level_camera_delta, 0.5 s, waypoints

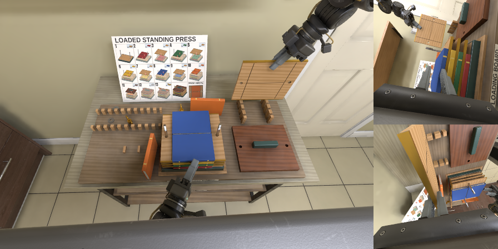R 311 434 539, -47 88 0, 2 1 -100, 8. L 27 584 219, 44 0 90, 0 100 0, 24. Base. Camera 722, 0 84 55, 100 0 0

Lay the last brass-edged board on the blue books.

R501499499499499500492 L501500493500500500500 B500500500
